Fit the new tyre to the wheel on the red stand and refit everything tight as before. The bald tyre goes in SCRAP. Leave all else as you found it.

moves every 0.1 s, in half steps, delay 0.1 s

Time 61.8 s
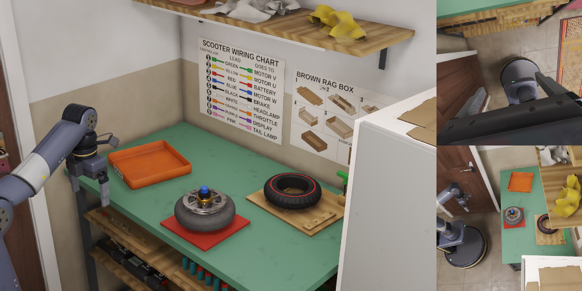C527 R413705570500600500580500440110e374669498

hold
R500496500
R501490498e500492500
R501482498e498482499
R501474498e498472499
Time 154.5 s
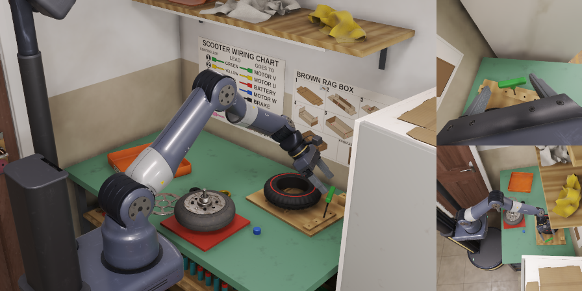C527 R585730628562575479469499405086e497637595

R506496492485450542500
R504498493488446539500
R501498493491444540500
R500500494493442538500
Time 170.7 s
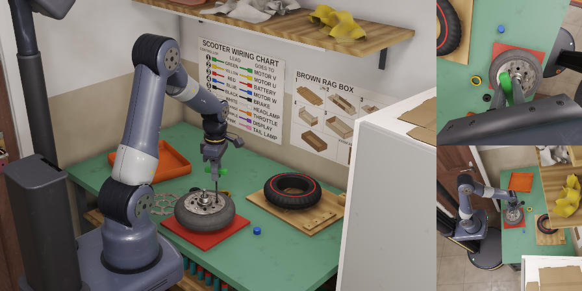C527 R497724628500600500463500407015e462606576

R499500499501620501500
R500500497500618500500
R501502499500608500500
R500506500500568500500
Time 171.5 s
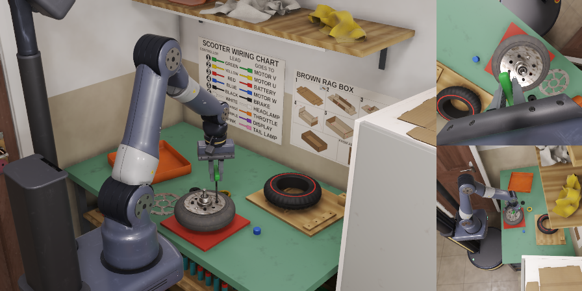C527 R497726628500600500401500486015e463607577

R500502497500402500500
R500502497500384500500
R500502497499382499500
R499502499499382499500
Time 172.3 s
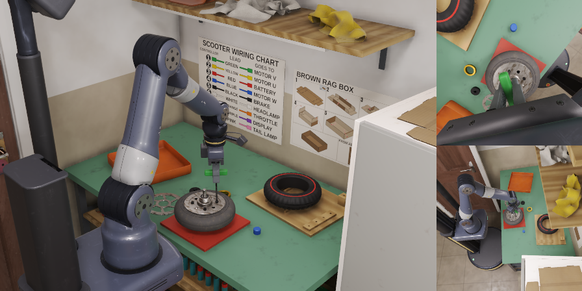C527 R496726628500600500516500401015e463607577

R500502497499382499500
R500502497500384500500
R501502499500384500500
R501502499500382500500
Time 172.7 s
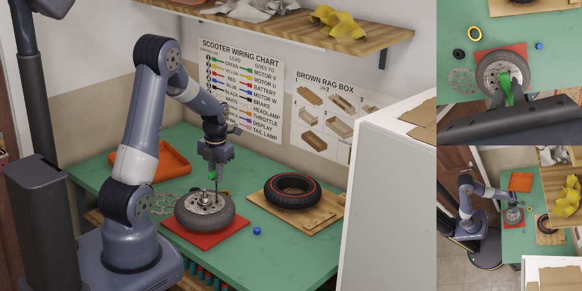C527 R497726628500600500586500448015e463607577

R501502499499380499500
R500502500499382499500
R500502500500380500500
R500502497500380500500
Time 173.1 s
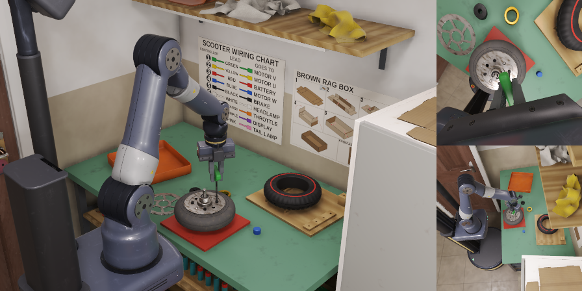C527 R497726628500600500594500533015e463607577

R500502497500380500500
R499502499500380500500
R500502500500380500500
R500502500500382500500
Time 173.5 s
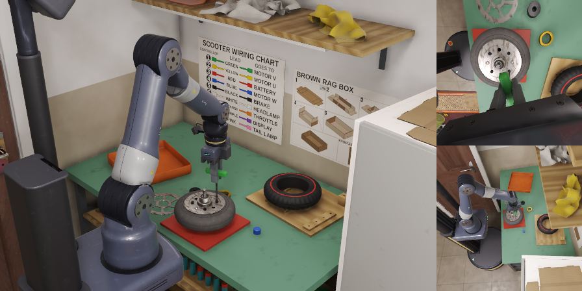C527 R497726628500600500534500594015e463607577

R499502499500380500500
R499502499500380500500
R499502499500390500500
R499502499500430500500
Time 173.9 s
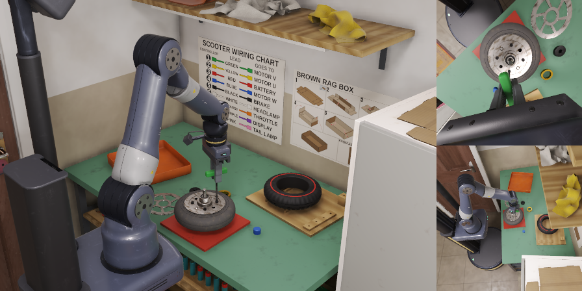C527 R497726628500600500450500586015e463607577

R500502497500474500500
hold
hold
R501494499500506500500
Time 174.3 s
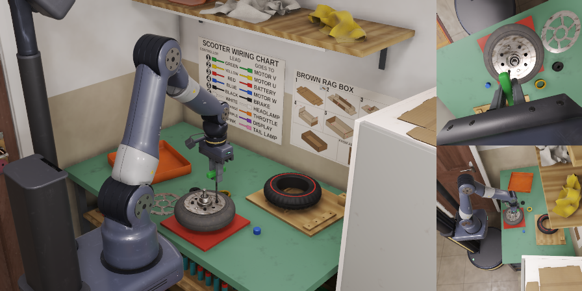C527 R497726628500600500433500574015e463607577

R500488497500518500500
R499488499500556500500
R500494500500596500500
R501498499500612500500
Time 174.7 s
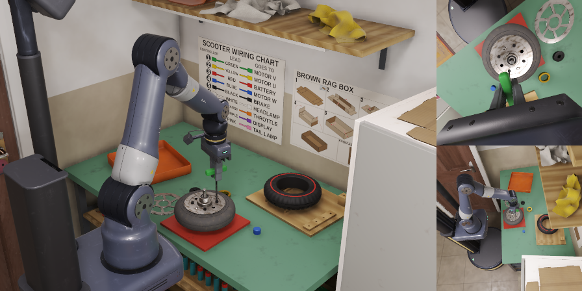C527 R497724628500600500458500591015e462606576

R500500497501616501500
R500500497501618501500
R500500497500616500500
R500498497500618500500
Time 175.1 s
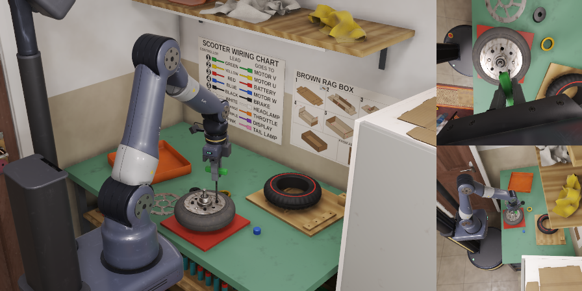C527 R497724628500600500542500591015e462606576

R499498499500620500500
R499498499501618501500
R499500499501616501500
R500500497500618500500
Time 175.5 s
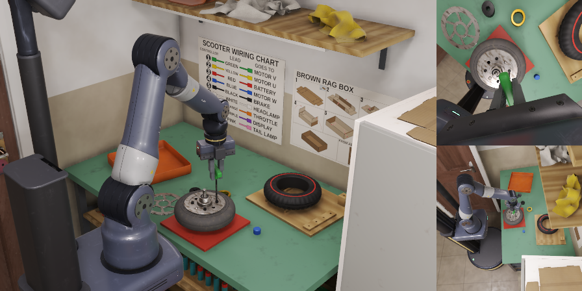C527 R497724628500600500597500524015e462606576

R500500497500616500500
R499498499501616501500
R499498499501618501500
R501498499500616500500
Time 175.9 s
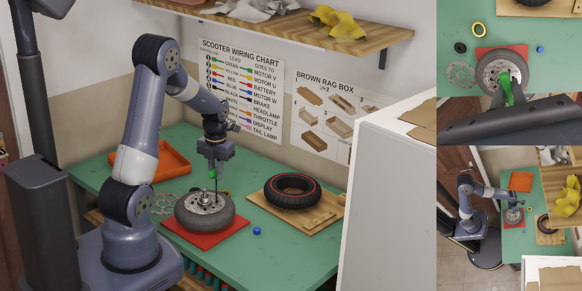C527 R496724628500600500580500441015e462606576

R501500499500618500500
R499500499500616500500
R499498499500620500500
R500498500503618500500
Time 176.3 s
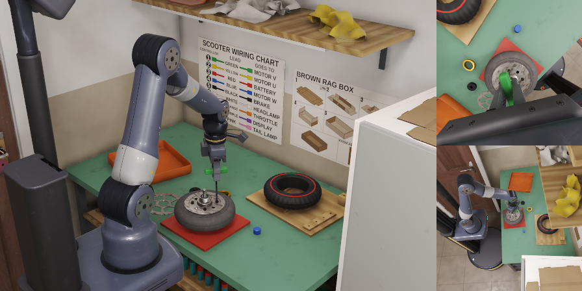C527 R496724628500600499506499400015e462606576

R501498499503618500500
R500498497500616500500
R500500500500618500500
R500502500500620500500
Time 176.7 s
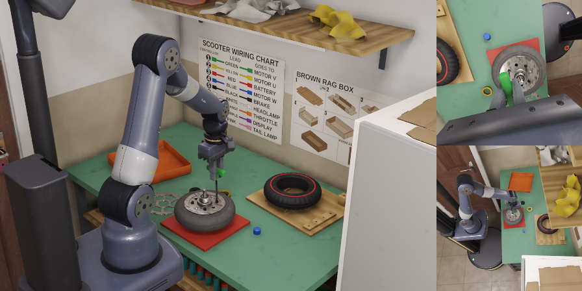C527 R496724628500600500426500433015e462606576

R501502499501608501500
R500506497500570500500
R500510497
R499506499501496499500
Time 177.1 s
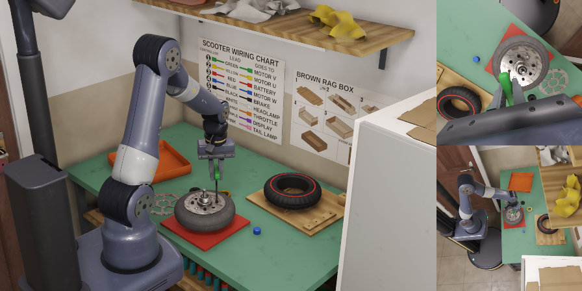C527 R497725628500600500401500490015e463607577

R500504497500478500500
R500502497500440500500
R500502497500402500500
R499502499500386500500
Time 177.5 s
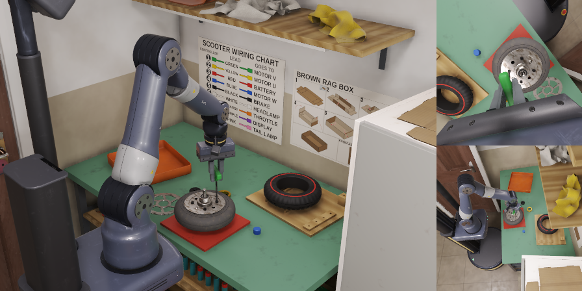C527 R497726628500600500408500460015e463607577

R500502500499382499500
R500502500499380499500
R500502497500380500500
R500502497500382500500
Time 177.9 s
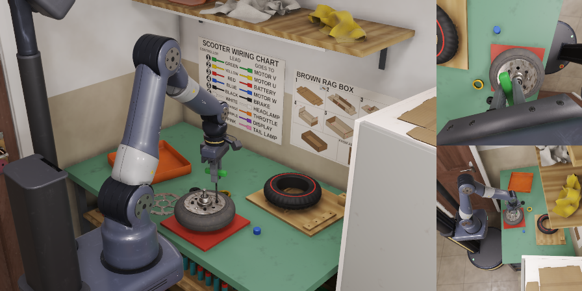C527 R496725628501600500472500404015e463607577

R501502499500382500500
R501502499499382499500
R501502499499380499500
R501502499499380499500
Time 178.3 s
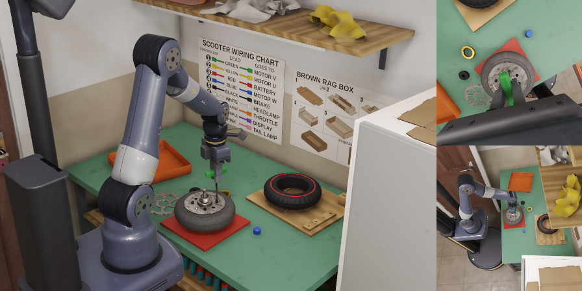C527 R496725628500600500556500417015e463607577

R501502499499382499500
R501502499500382500500
R501502499500382500500
R500502500499382499500
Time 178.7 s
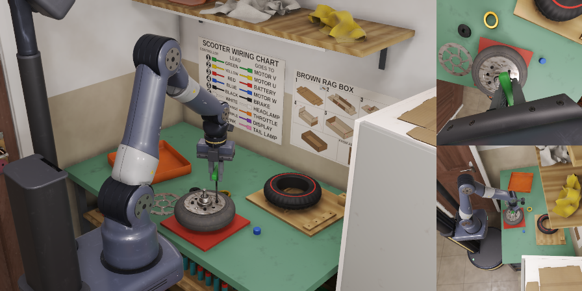C527 R497725628500600500600500491015e463607577

R500502500499382499500
R501502499500380500500
R501502499500382500500
R499502499500382500500
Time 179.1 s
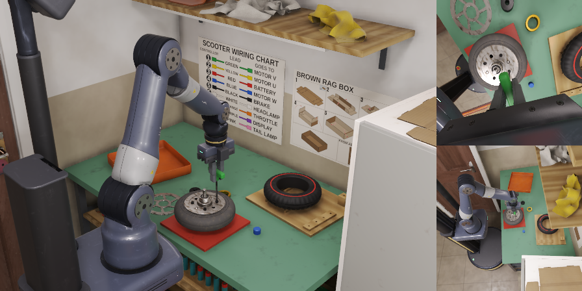C527 R497725628500600500571500571015e463607577

R499502499500382500500
R499502499500382500500
R499502499500380500500
R500502500500382500500
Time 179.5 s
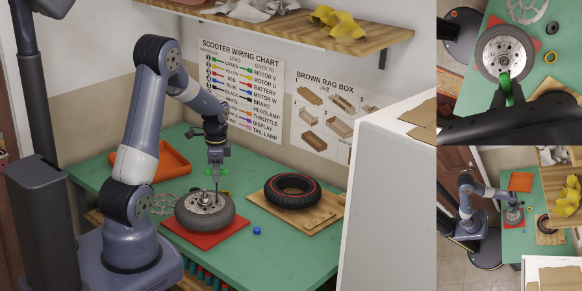C527 R497725628500600500490500600015e463607577

R500502500500390500500
R500502497500430500500
R500502497500474500500
hold
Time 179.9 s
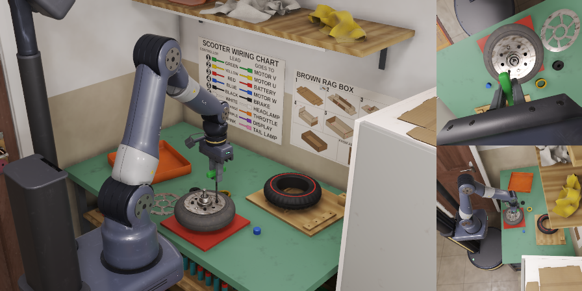C527 R497725628500600500434500575015e463607577

hold
R500494497500506500500
R500488497500518500500
R500488497500556500500
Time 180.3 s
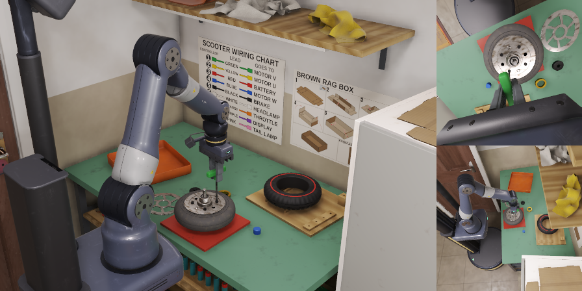C527 R497725628500600500436500577015e463607577

R500494500500594500500
R500498500500612500500
R500500497501616501500
R500500497501618501500
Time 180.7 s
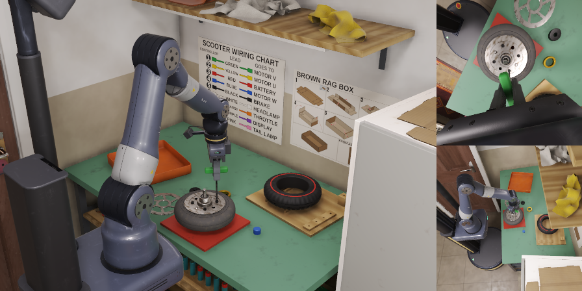C527 R497724628500600500501500600015e462606576

R500498497500616500500
R499498499500618500500
R499500499500616500500
R500500497500616500500
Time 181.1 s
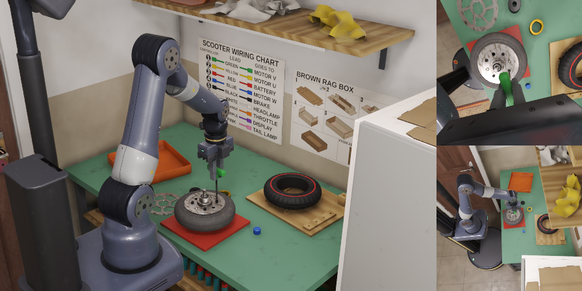C527 R497724628500600500577500563015e462606576

R501498499501618501500
R500498497501616501500
R499500499500616500500
R499500499500618500500
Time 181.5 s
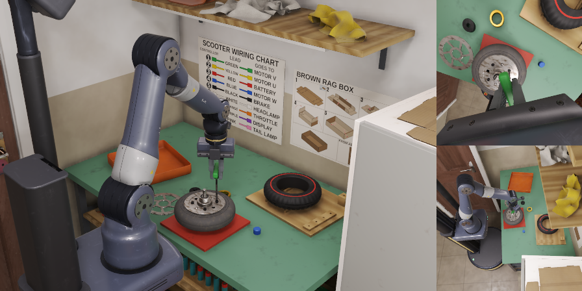C527 R497724628500600500598500481015e462606576

R500498500500618500500
R500498497501616501500
R499500499503616500500
R500500500501616499500
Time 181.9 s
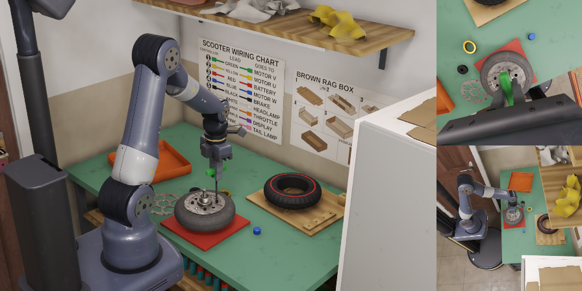C527 R497724628500600500547500412015e462606576

R500498500500618500500
R501498499501616501500
R500498497501618501500
R500498497500618500500
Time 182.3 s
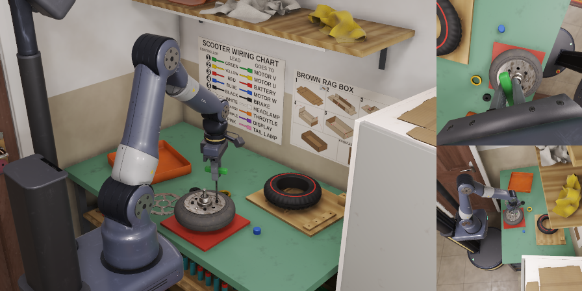C527 R497724628500600500462500407015e462606576

R500500500500618500500
R500502500500618500500
R501502499500610500500
R500506497501568499500
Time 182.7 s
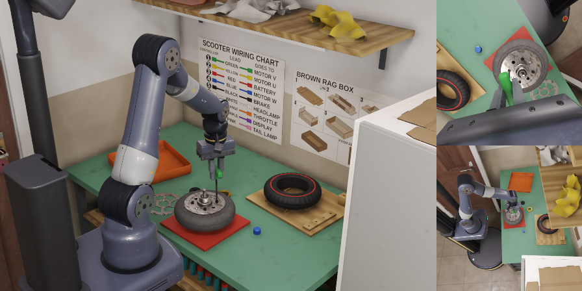C527 R497724628500600500404500470015e462607576

R500510497
R499506499500496500500
R501502499499478501500
R501502499500440500500
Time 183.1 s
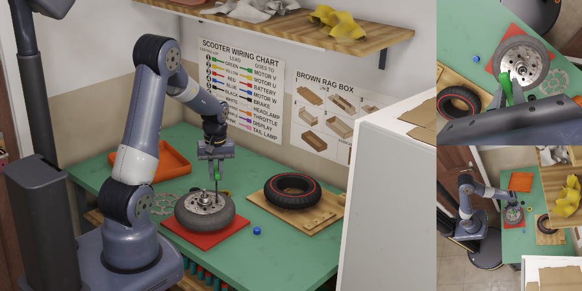C527 R497725628500600500401500486015e463607577

R500502497500404500500
R499502499500388500500
R500502497500382500500
R500502497500380500500
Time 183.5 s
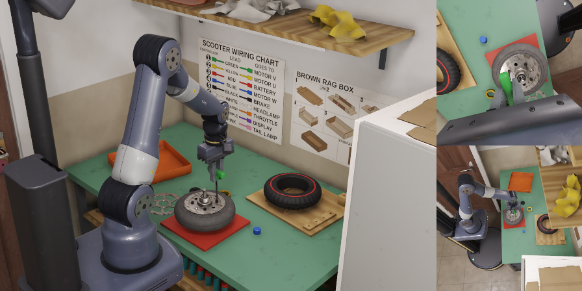C527 R497725628500600500433500426015e463607577

R500502497499380499500
R499502499499380499500
R500502497499380499500
R501502499500382500500
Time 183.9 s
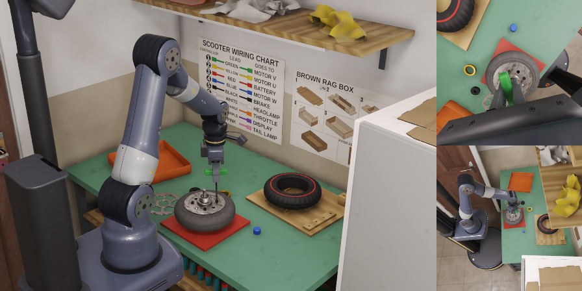C527 R496725628501600500515500401015e462607577

R501502499500380500500
R501502499499380499500
R501502499499380499500
R501502499500382500500
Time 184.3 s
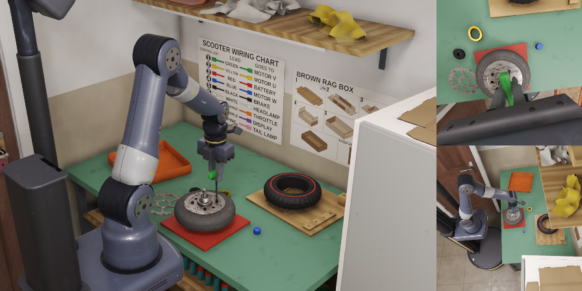C527 R497725628500600500586500449015e463607577

R501502499500382500500
R500502500499382499500
R500502500499380499500
R501502499500380500500
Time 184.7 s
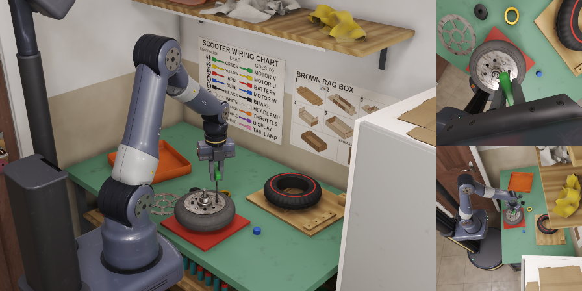C527 R497725628500600500594500534015e463607577

R500502497500384500500
R500502497500380500500
R500502500500380500500
R500502500500380500500
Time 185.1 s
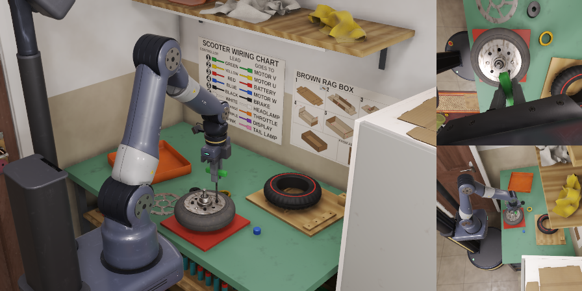C527 R497725628500600500523500597015e463607577

R499502499500382500500
R499502499500380500500
R499502499500390500500
R499502499500428500500
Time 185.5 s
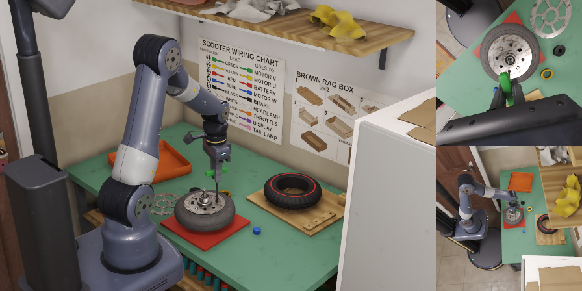C527 R497725628500600500450500586015e463607577

hold
hold
R501502499500498500500
hold
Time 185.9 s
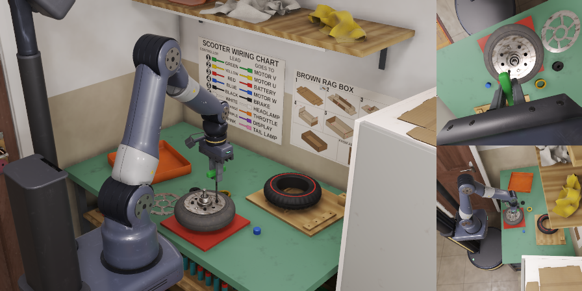C527 R497725628500600500433500575015e463607577

R500500497500500500500
R500494497500506500500
R500488497500518500500
R500488497500556500500
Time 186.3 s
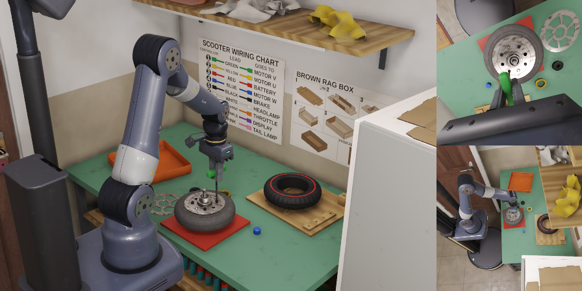C527 R497724628500600500436500577015e462607577

R501494499500596500500
R500498500500614500500
R499500499501616501500
R500500497503616500500
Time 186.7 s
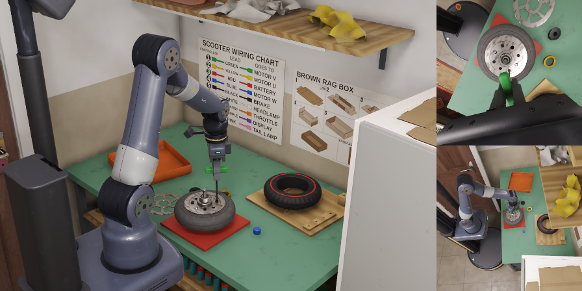C527 R497723628500600500501500600015e462606576

R500500497500616500500
R500498497500618500500
R499498499500618500500
R499498499501618501500
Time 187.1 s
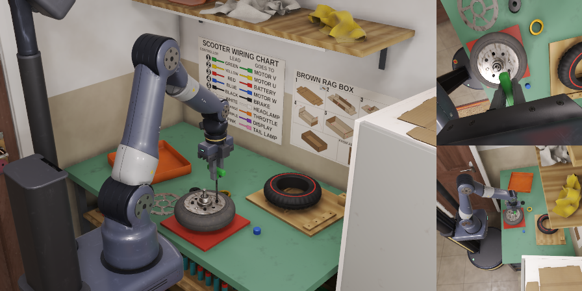C527 R497723628500600500578500563015e462606576

R500500497501616501500
R500500497500616500500
R499500499500618500500
R500498500501616501500
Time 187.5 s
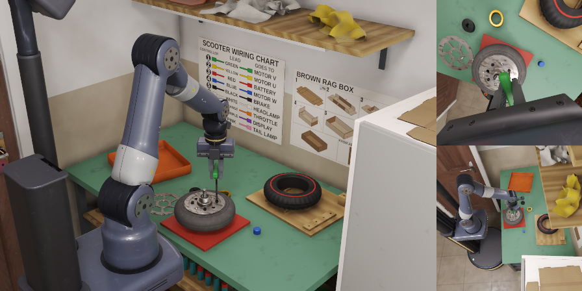C527 R497724628500600500598500480015e462606576

R501498499501616501500
R500498497500618500500
R499500499500618500500
R499500499500618500500
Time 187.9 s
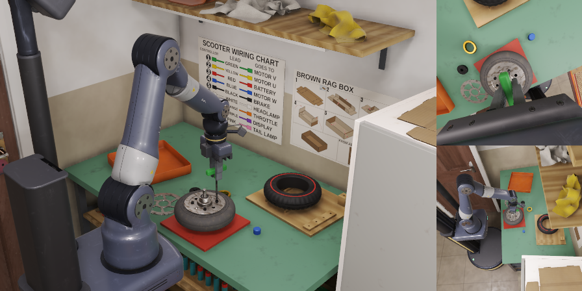C527 R497724628500600500547500412015e462606576

R500498500503618500500
R500498500503618500500
R500498497500618500500
R501500499500618500500
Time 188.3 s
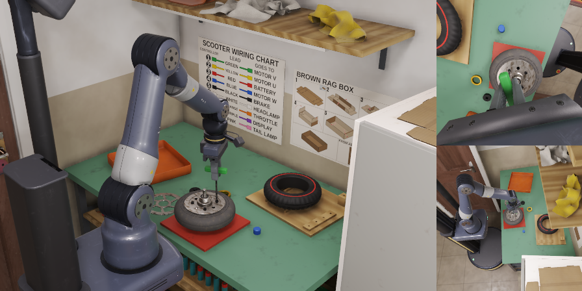C527 R496724628500600500462500408015e462606576

R500500500500618500500
R499500499501618501500
R500502497503608500500
R501506499501570499500
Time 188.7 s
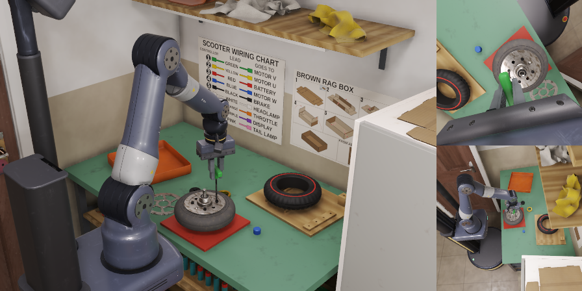C527 R496724628500600500405500470015e462606576

R501510499
R500506500500496500500
R501506499500478500500
R501502499500440500500
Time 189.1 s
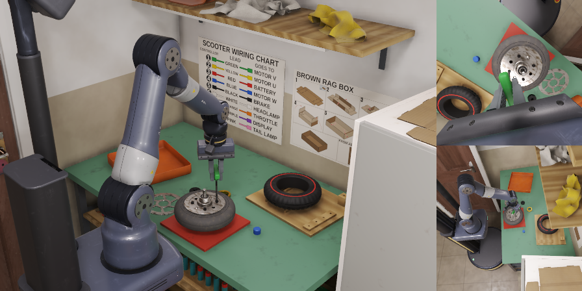C527 R497725628500600500401500486015e463607577

R500502497500402500500
R499502499500386500500
R499502499499382499500
R499502499499380499500
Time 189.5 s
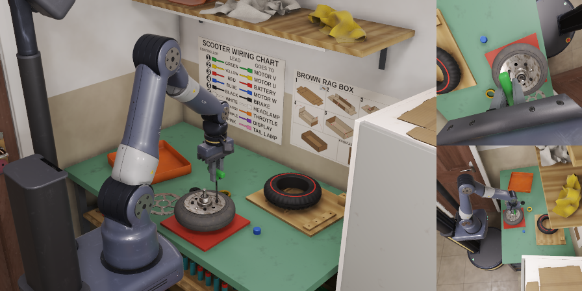C527 R497725628500600500433500426015e463607577

R500502497500378500500
R501502499500380500500
R501502499500382500500
R501502499499382499500
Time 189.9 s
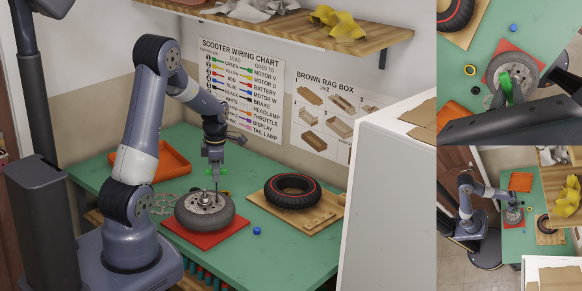C527 R496725628500600500516500401015e462607577

R500502497499382499500
R501502499500382500500
R501502499500382500500
R501502499499382499500
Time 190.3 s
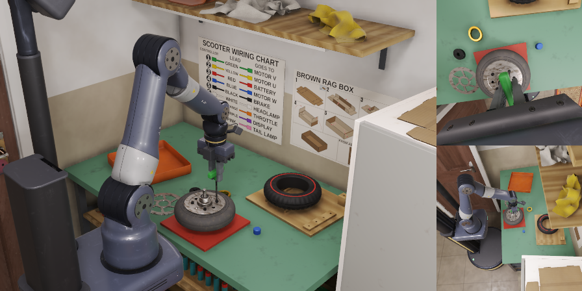C527 R497725628500600500586500449015e463607577

R500502500499382499500
R501502499500380500500
R501502499500378500500
R500502497501382499500
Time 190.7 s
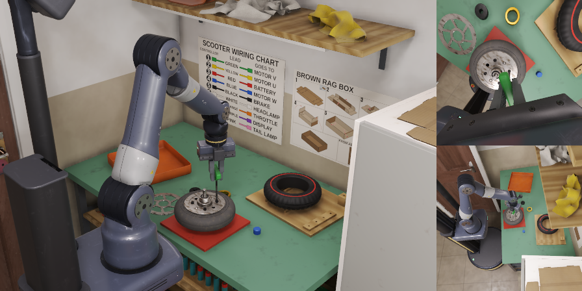C527 R497725628500600500594500533015e463607577

R499502499500380497500
R500502500499380499500
R500502500499380499500
R501502499500382500500
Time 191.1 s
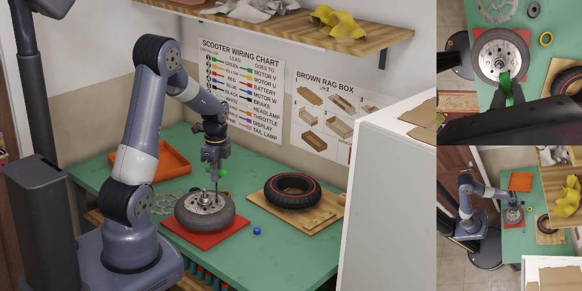C527 R497725628500600500534500594015e463607577

R501502499500380500500
R501502499500382500500
R499502499499388499500
R499502499500428500500
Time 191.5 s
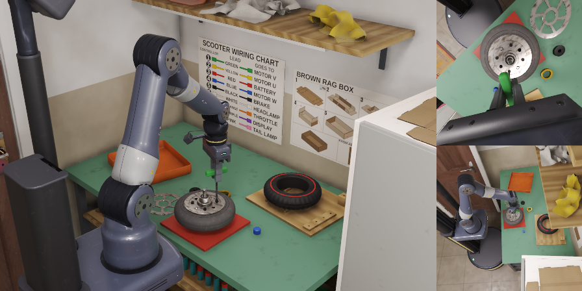C527 R497725628500600500450500586015e463607577

R500502497500474500500
hold
hold
R500490497
